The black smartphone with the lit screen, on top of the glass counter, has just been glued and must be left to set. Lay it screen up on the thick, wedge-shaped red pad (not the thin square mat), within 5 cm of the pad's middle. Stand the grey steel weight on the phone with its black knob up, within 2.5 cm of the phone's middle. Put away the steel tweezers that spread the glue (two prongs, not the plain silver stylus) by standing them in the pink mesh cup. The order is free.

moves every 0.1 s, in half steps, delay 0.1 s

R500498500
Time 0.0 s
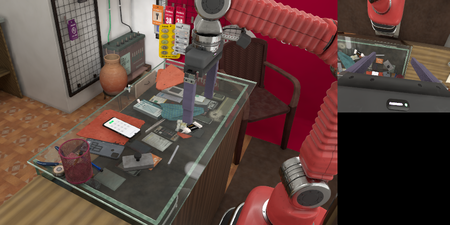C535 R524611408501600500451501413128

R493504509
R483516524501500502495
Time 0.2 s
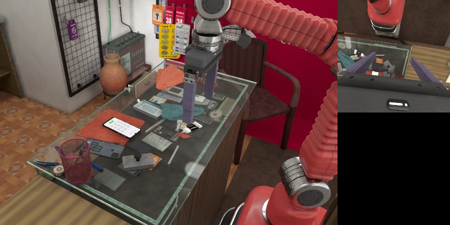C535 R524611408501600500451501413128

R469530542504500505500
R458540557506502509496
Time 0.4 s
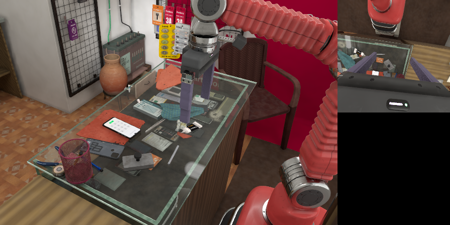C535 R522613412500600501451500413123

R445550573510502513500
R437556585514504518496
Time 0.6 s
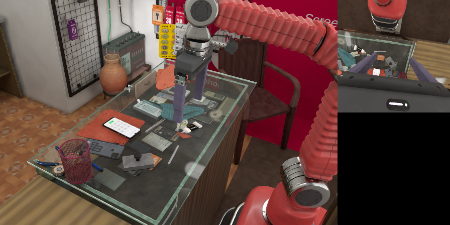C535 R517618418497600502451501413119

R431560592515504522500
R430562594516504524496
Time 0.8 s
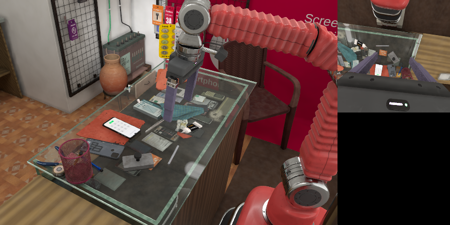C535 R510625427490599507450501414115

R431562593516504524500
R431560593516504524496
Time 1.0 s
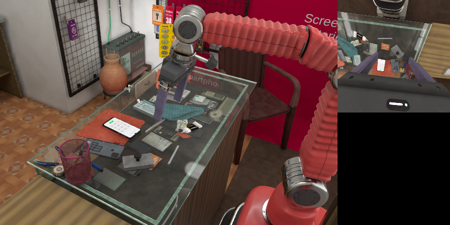C535 R503632437483598512448502414111

R430560594516504524500
R430560594517502526496
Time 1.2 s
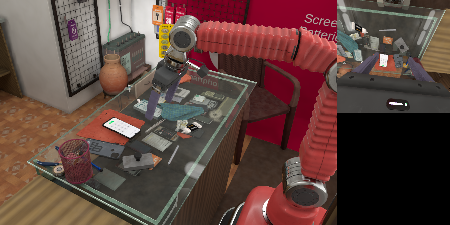C535 R495638447475595517447502415107

R431562592517502526500
R432562589516504524496
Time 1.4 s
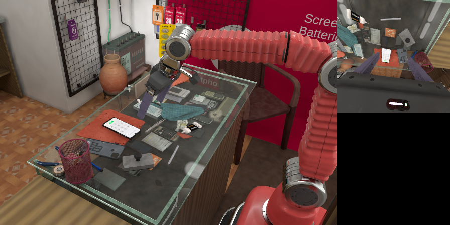C535 R488645457467592522446502416103

R431566587514504525500
R431568583514504525500
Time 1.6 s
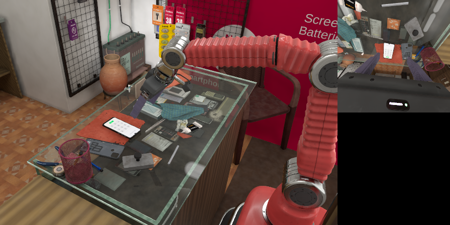C535 R481652466461588527445501416099

R437568574513502523500
R441564564512502521500
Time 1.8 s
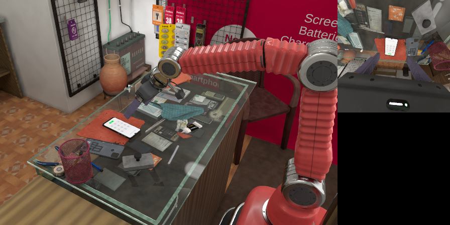C535 R474660474454583531444500417099

R451558551510502515500
R461552537506502510500
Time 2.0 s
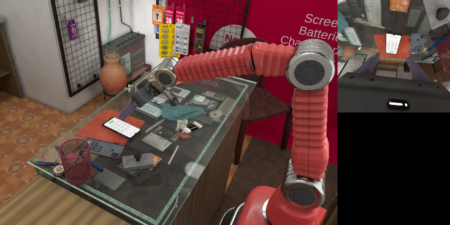C535 R468667481449579535444500417099

R469542525
R479532517
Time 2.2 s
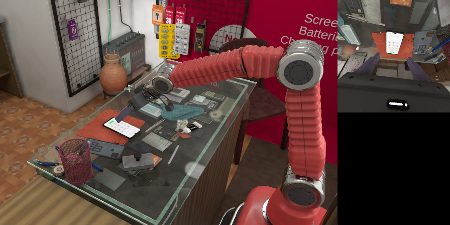C535 R464672484448577536443500418099

R488518509
R497506503
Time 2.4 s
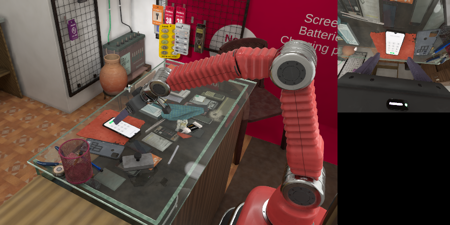C535 R463676486447577536443500418099

hold
hold
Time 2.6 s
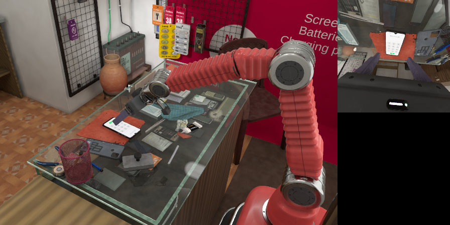C535 R462676486447577536443500418099

hold
hold
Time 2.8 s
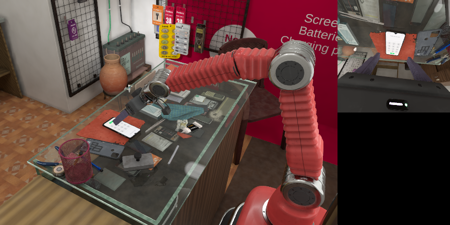C535 R462676486447577536443500418099

hold
R500494500
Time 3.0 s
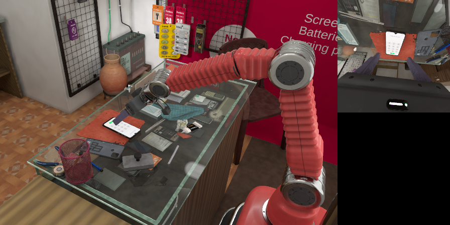C535 R462676486447577536443500418099

hold
hold
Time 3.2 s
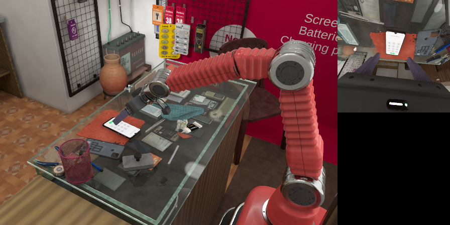C535 R462676486447577536443500418099

hold
R501518502
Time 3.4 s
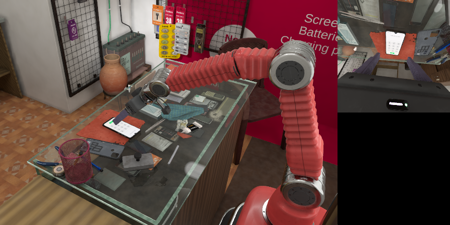C535 R462675486447577536443500418099

R500538506500500500497
R492554514
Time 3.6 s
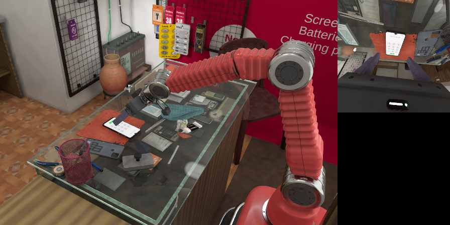C535 R462678486447577536443500418099

R482558520
R476554520
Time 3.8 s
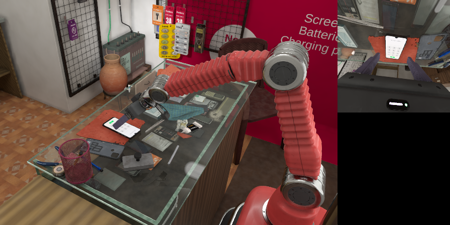C535 R461684488447577536443500418099

R475544518
R480530514501500502492
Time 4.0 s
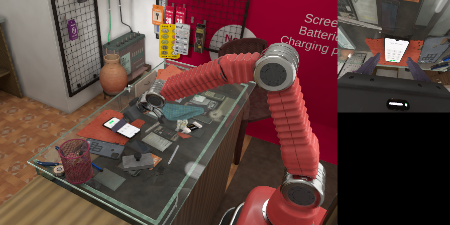C535 R458690490447577536443500418096

R485520510
R493508505
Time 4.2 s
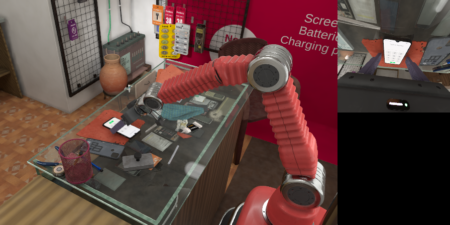C535 R456693492447577536443499418088

hold
hold
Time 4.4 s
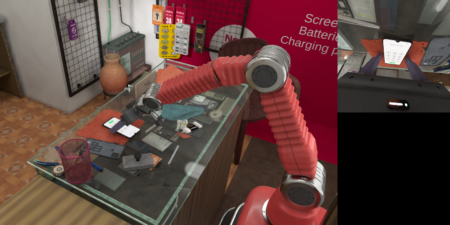C535 R456693492447576537443500418088

R500502500500500500471
hold
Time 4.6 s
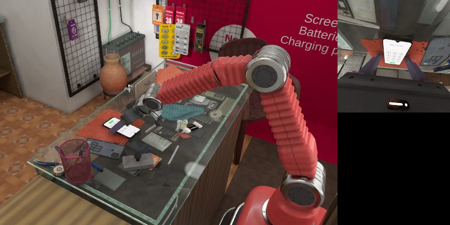C535 R456693492447576537443500418084

hold
hold
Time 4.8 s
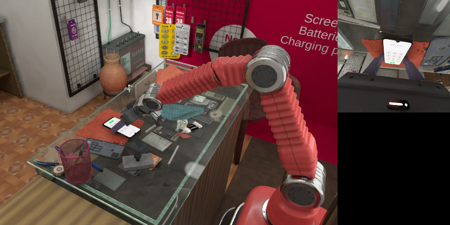C535 R456693492447576537443500418073

hold
hold
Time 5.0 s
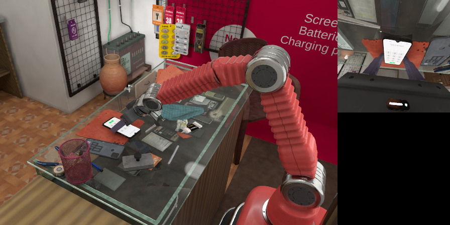C535 R456693492447576537443500418073

R500478500
R505454507500502500500
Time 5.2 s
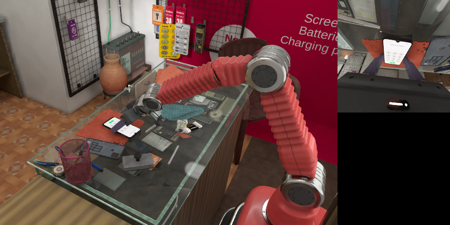C535 R456693492447576537443500418073

R512430525500506500500
R522426545500510500500
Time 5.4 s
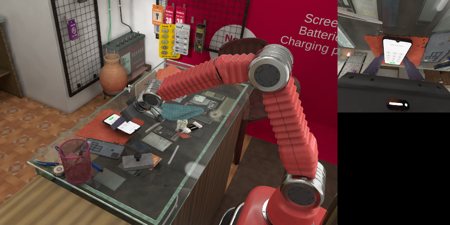C535 R456688493448576537442500418073

R535440574500518500500
R548462600500526500500
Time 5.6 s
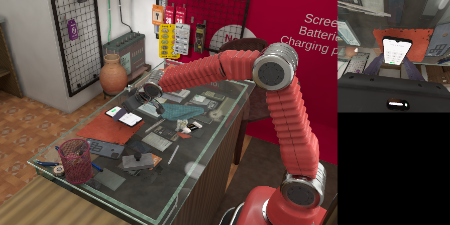C535 R459680499449576539439500421073

R555482614501532502500
R559490617503534501500
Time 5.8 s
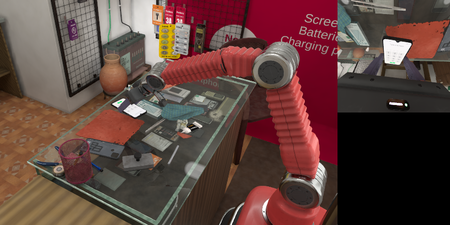C535 R464678510453577544431500428073

R557496617502534499500
R557496617502534499500
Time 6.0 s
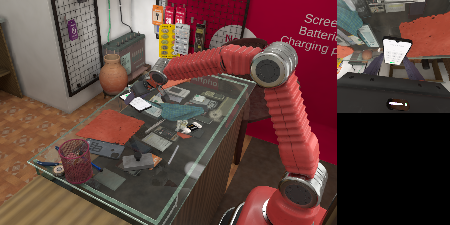C535 R470678523459576550423500437073

R559496617502534499500
R559496617502532499500
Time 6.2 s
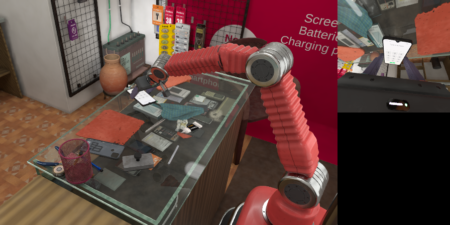C535 R476678535465577554416500447073

R559496617500532500500
R559496617501534502500
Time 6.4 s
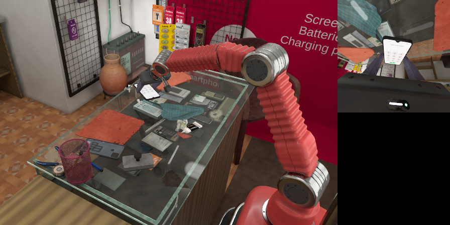C535 R482678547472577558410500456073

R558496615503534501500
R558496615502532499500
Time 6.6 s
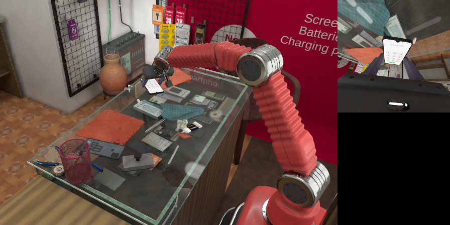C535 R488677559479577560405499468073

R560496614502532499500
R560496614502534499500
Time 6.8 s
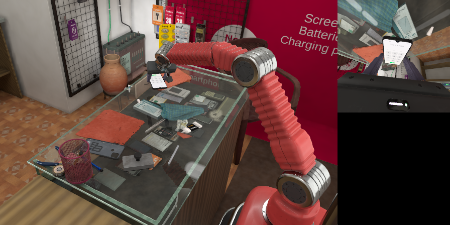C535 R494677571486577562402500479073

R557496613502534499500
R556500609502530499500
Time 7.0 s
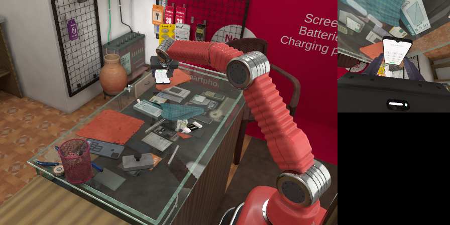C535 R501677583495577564400500491073

R548514600503524501500
R535530585503516501500
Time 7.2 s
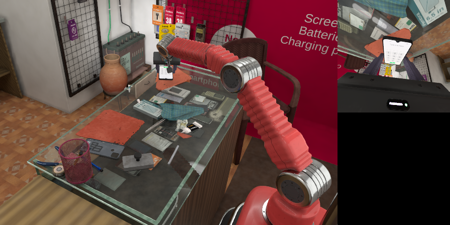C535 R506678594501577564400500502073

R519544559502508499500
R508550538
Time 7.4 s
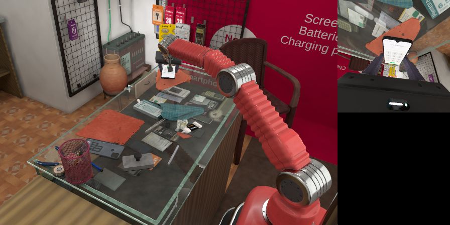C535 R510682603504577564400500507073

R499544520
R497532510
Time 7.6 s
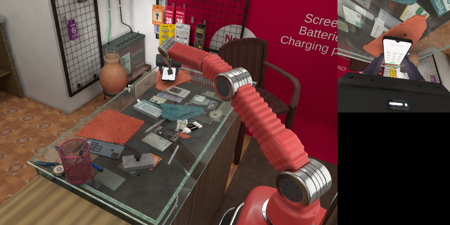C535 R510688606505577564400500507073

R497520503
R500512500
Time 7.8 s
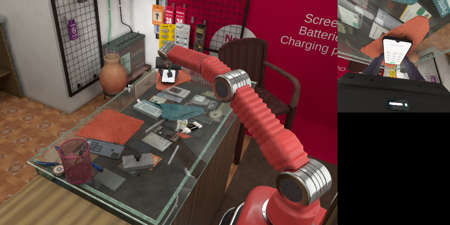C535 R509691607505576564400500507073

R502506499
hold
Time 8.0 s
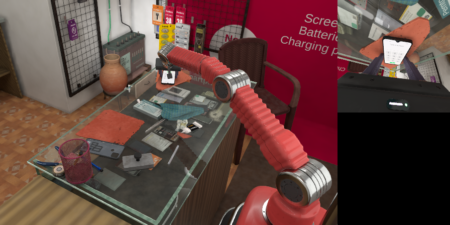C535 R509692607505576565400500507073

hold
R502500499500500500510
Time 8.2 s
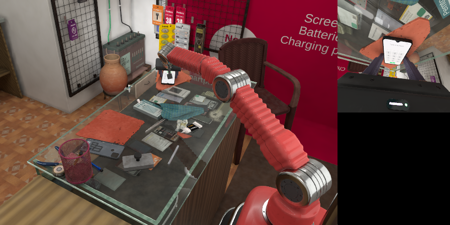C535 R509692607505576565400500507073

hold
R502498499
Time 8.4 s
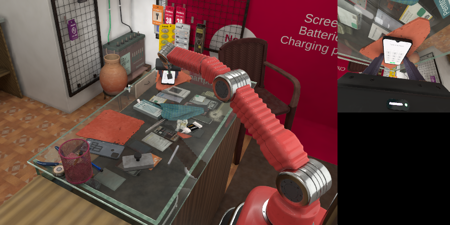C535 R509692607505576565400500507073

hold
hold
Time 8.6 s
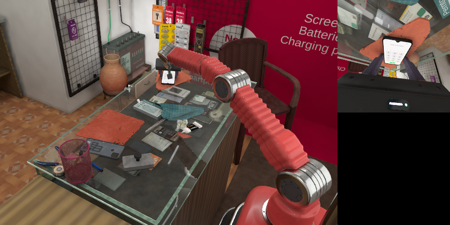C535 R509692607505576565400500507077

hold
R500498500500502500506
